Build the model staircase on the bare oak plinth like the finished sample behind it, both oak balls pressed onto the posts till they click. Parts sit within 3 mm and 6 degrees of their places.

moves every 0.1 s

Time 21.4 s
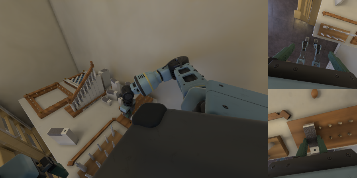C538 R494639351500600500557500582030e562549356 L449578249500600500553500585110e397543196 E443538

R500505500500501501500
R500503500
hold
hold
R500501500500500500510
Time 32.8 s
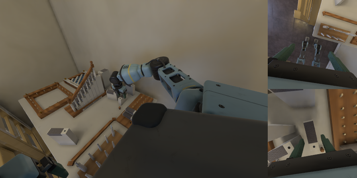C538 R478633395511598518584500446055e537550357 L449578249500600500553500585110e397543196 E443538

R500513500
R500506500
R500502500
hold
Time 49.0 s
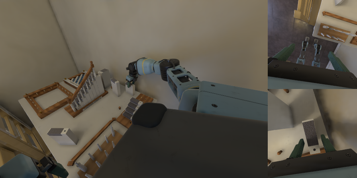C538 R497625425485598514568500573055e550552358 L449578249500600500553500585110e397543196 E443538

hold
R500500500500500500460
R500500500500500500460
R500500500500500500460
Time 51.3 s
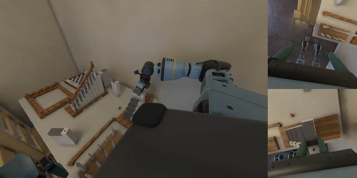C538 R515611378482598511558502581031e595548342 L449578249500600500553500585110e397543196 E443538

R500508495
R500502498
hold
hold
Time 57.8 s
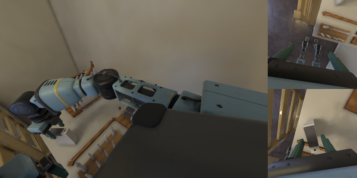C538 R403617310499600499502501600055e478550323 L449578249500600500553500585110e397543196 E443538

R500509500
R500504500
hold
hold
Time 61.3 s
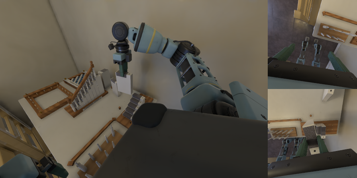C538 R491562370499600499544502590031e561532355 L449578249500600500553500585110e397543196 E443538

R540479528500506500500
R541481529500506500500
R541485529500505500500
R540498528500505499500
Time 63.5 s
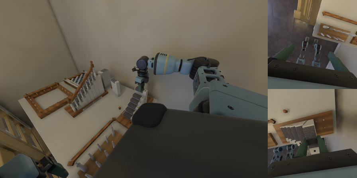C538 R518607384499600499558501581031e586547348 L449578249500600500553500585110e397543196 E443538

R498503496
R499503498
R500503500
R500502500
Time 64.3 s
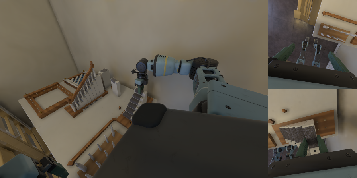C538 R517610383499600500558501581031e585547348 L449578249500600500553500585110e397543196 E443538

R500505499
R500504499
hold
hold
R500502500500500501511
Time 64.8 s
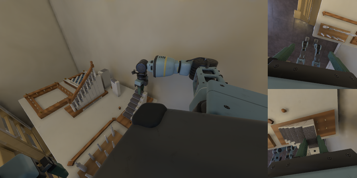C538 R517611383499600500558501581031e585547348 L449578249500600500553500585110e397543196 E443538

hold
hold
hold
R499492500
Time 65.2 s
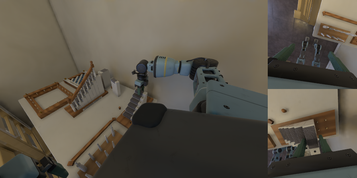C538 R517612383498600500558501581042e586547348 L449578249500600500553500585110e397543196 E443538

R498479501
R490472507501502500500
R477474515501503501500
R466479522502504502500
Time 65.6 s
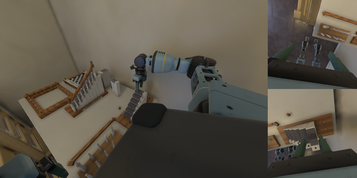C538 R512602386497600501560501580042e581546350 L449578249500600500553500585110e397543196 E443538

R460485526503505503500
R458489527503505504513
R458492527503505504500e459493511
R458494527504506504500e458492509
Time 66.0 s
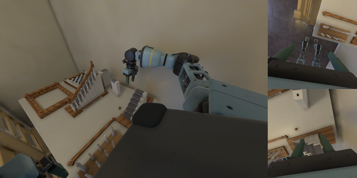C538 R495597398493600505566501575055e564544356 L449578249500600500553500585110e397543196 E443538

R457495528505506504500
R457497528504505503500
R458497527504505503500
R461501525504505503500
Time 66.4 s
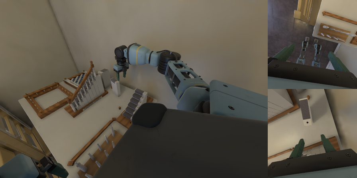C538 R476594410488599511572501570055e544542358 L449578249500600500553500585110e397543196 E443538

R467505522504504503500
R475509518
R484513512502501501500
R491511507
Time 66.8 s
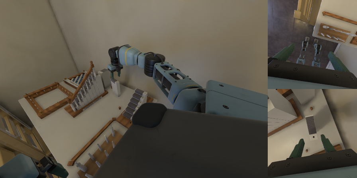C538 R465598418486598515575501567055e527544356 L449578249500600500553500585110e397543196 E443538

R497506503
hold
R501500500
hold
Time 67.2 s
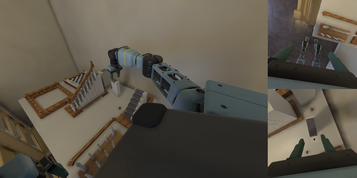C538 R464599418486598515575500567055e526545356 L449578249500600500553500585110e397543196 E443538

hold
R501509502500501500500
R501519503501502500500
R501525502e499508500
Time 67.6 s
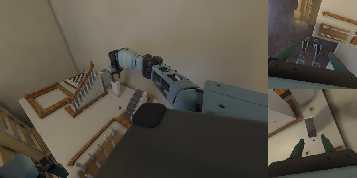C538 R464603419486598516576500565055e526547356 L449578249500600500553500585110e397543196 E443538

R500523502
R500518501500500501500
R499514500
R500507500
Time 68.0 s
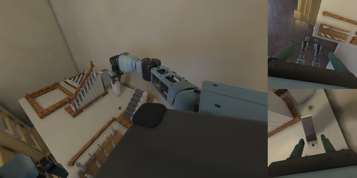C538 R464612420486598516576500565055e525550355 L449578249500600500553500585110e397543196 E443538

hold
R500500500
R500500500500500500460
R500500500500500500460
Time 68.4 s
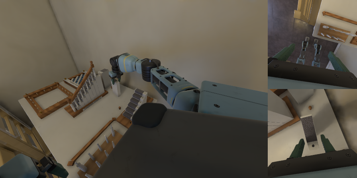C538 R464612420486598516576500565047e525551355 L449578249500600500553500585110e397543196 E443538

R500500500500500500460
R500500500500500500468
hold
hold
R503489500
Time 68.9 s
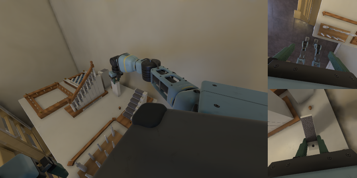C538 R464612420486598516576500565031e525551355 L449578249500600500553500585110e397543196 E443538

R508479501500499500500
R521474502500498500500
R536476503500497500500
R547481504500497501500
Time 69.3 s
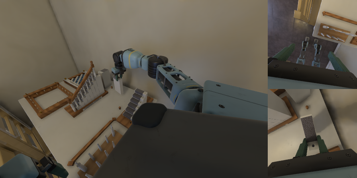C538 R474603420486598516574500567031e536546357 L449578249500600500553500585110e397543196 E443538

R552487502500496501500e552492504
R553491499500495500500
R552491494500495500500
R550491486500495500500
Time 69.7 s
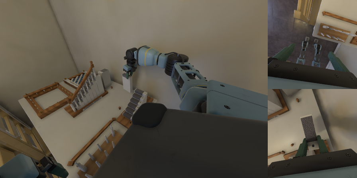C538 R496599419484598515569500572031e559545357 L449578249500600500553500585110e397543196 E443538

R547491478499495500500
R543492469499495500500
R538492463500495501500
R533493459500495501500
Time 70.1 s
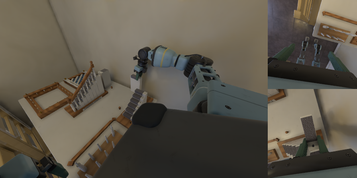C538 R515595407483598513563501577031e583545349 L449578249500600500553500585110e397543196 E443538

R529496459499496500500
R524501463499497500500e533505479
R518506470500497500500e527507482
R511511480500498500500
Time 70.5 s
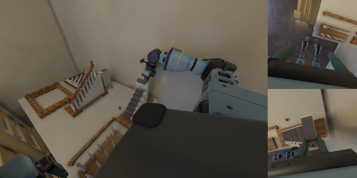C538 R526596390482598512559501581031e598547339 L449577249500600500553500585110e397543196 E443538

R505512489
R502509495
R500502499
hold
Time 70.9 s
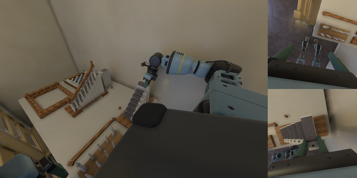C538 R528599387482598512559501581031e601548337 L449578249500600500553500585110e397543196 E443538

hold
R498502497
R497505496
R498505497
R499504499500499501500
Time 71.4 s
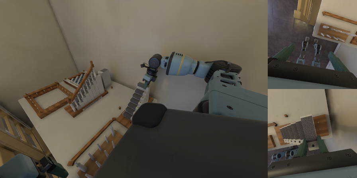C538 R527601386483598512559501581031e600547338 L449578249500600500553500585110e397543196 E443538

R500503500
R500502500
R500502499
R500503499
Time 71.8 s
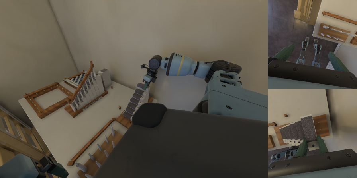C538 R527603386482598512558501581031e601547337 L449578249500600500553500585110e397543196 E443538

R500504499
R500505498
R500505497500500501500
R500505498500500501500
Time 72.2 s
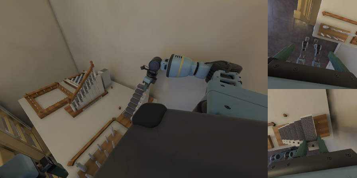C538 R527605386482597513558500581031e601547337 L449578249500600500553500585110e397543196 E443538

hold
hold
R500500499500500500511
hold
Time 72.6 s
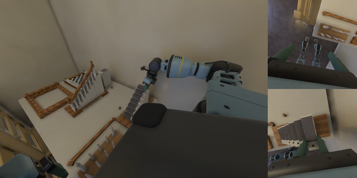C538 R527606386482597513558500581032e601547337 L449578249500600500553500585110e397543196 E443538

hold
hold
R500498500
R500486500500499500500
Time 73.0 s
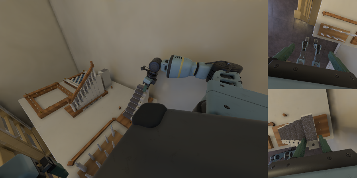C538 R527606386482597513558500581042e601547337 L449578249500600500553500585110e397543196 E443538

R498472499500498500500
R493462492500495500500
R486460484500492500500
R477468474500490500500
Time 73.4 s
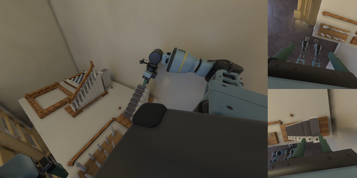C538 R524591382480597512552500585042e600547338 L449578249500600500553500585110e397543196 E443538

R470478466500488500500
R467487462500487500500
R466494461499487500500
R466499460499486500500
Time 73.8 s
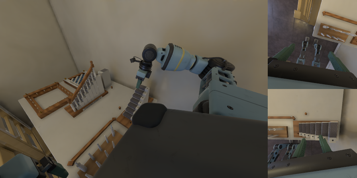C538 R510584367479597508535500594042e594545343 L449578249500600500553500585110e397543196 E443538

R466502460500485500500
R465502459500484500500
R465502459499484500500
R466503460499484500500e466494516
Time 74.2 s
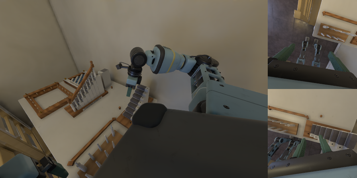C538 R494585349478597503512500599042e582544350 L449578249500600500553500585110e397543196 E443538

R466503460500484501500e464490515
R466502460500483501500
R467503460499483500500
R466501460499484500500
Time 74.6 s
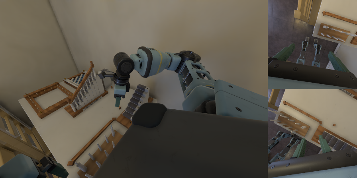C538 R479586331478597497487500599042e564541356 L449578249500600500553500585110e397543196 E443538

R466503460500484500500
R466503459500484501500
R466502460500485501500e448495499
R466502460500486500500e446493495
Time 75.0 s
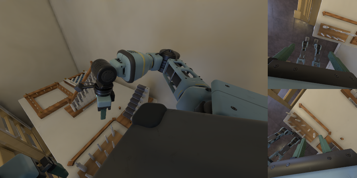C538 R463587314479597492463500593042e541539357 L449578249500600500553500585110e397543196 E443538

R466502460500486500500
R467503461499487500500
R468502462499488501500
R470502465500490501500
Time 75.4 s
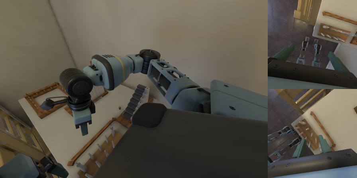C538 R448588297481597487446500584042e518539353 L449578249500600500553500585110e397543196 E443538

R474502470500492501500e463497483
R479501475500494500500
R484500481500495500500
R491501490
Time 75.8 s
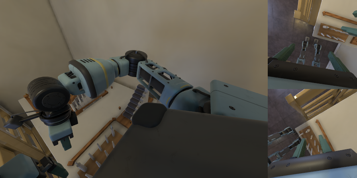C538 R439589285483597486437500578042e504538346 L449578249500600500553500585110e397543196 E443538

hold
hold
hold
hold
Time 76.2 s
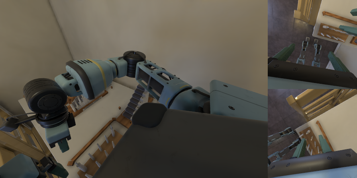C538 R438589285482597486437500578042e503538346 L449578249500600500553500585110e397543196 E443538

B500498501
B499494503
B497489506
B496485508
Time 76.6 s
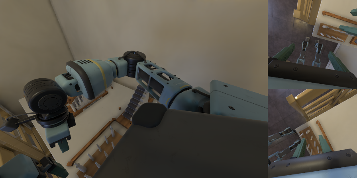C538 R438589285482597486437500578042e503538346 L449578249500600500553500585110e397543196 E443538

B496481510
B496478512
R500500500 B495474514
B494471516
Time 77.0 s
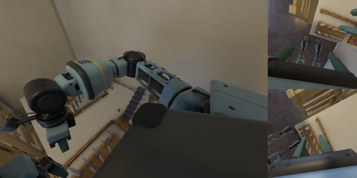C538 R438589285482597486437500578042e503538346 L449578249500600500553500585110e397543196 E443538

B493469517
B493467518
B493465519
B493463520
